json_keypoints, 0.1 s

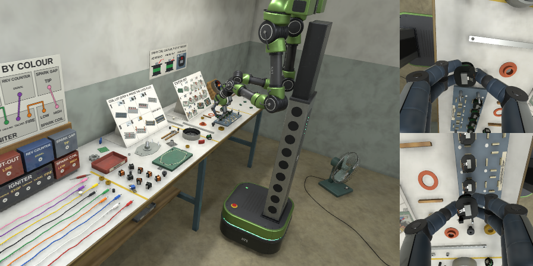R 431 -101 122, 1 0 -100, -100 0 -1, 15, tips 0 -17 145, 12 15 145, -12 15 145. L 370 125 123, 1 0 -100, 100 0 1, 15, tips 0 17 144, 12 -15 146, -12 -15 145. Base. Camera -355 1865 914, 39 -80 -45, -87 -48 9
{"right": {"points": [429.9, -100.2, 242.2, 448.6, -100.6, 122.3, 413.4, -100.7, 122.0], "thumb": [0.0, -17.1, 144.5], "index": [11.5, 15.3, 145.4], "middle": [-11.5, 15.1, 145.4]}, "left": {"points": [369.5, 125.4, 242.7, 387.7, 125.2, 122.8, 352.9, 125.1, 122.5], "thumb": [0.0, 16.6, 144.2], "index": [11.5, -15.2, 145.8], "middle": [-11.5, -15.5, 145.2]}, "base": [0.0, 0.0, 0.000]}

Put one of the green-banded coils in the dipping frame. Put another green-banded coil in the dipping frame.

{"right": {"points": [429.6, -99.5, 242.5, 441.2, -100.1, 122.7, 420.5, -100.2, 122.4], "thumb": [0.0, -8.8, 142.0], "index": [11.5, 7.3, 142.6], "middle": [-11.5, 7.9, 142.9]}, "left": {"points": [369.3, 126.0, 242.9, 380.3, 125.6, 122.9, 360.0, 125.5, 122.8], "thumb": [0.0, 7.0, 140.6], "index": [11.5, -8.3, 143.4], "middle": [-11.5, -6.3, 142.1]}, "base": [-3.2, -50.8, -0.016]}
